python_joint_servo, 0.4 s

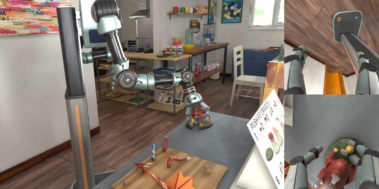R joints 8 1 83 -25 -79 -141, 505 -346 841, 20 -43 -88, -76 50 -42, 55, tips 0 -32 146, 12 49 147, -12 31 146. L joints -44 9 141 9 -110 89, 133 251 916, -23 -1 -97, -15 -99 5, 126, tips 0 75 145, 12 -74 147, -12 -74 147. Torso joints 839. Base. Camera -54 -1336 1323, 23 93 -29, 97 -25 -3
right.servo_j([0.133, 0.024, 1.444, -0.428, -1.371, -2.463])
right.gripper.move(0.055)
right.move_thumb(0.000, -0.032, 0.146)
right.move_index(0.012, 0.049, 0.147)
right.move_middle(-0.012, 0.031, 0.146)
left.servo_j([-0.761, 0.153, 2.453, 0.154, -1.915, 1.548])
left.gripper.move(0.126)
left.move_thumb(0.000, 0.075, 0.145)
left.move_index(0.012, -0.074, 0.147)
left.move_middle(-0.012, -0.074, 0.147)
torso.move(0.839)
base.move(0.000, 0.000, 0.000)

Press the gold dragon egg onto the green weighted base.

right.servo_j([0.108, 0.018, 1.421, -0.433, -1.328, -2.437])
right.gripper.move(0.071)
right.move_index(0.012, 0.045, 0.148)
right.move_middle(-0.012, 0.068, 0.145)
left.servo_j([-0.756, 0.144, 2.456, 0.146, -1.926, 1.541])
torso.move(0.838)
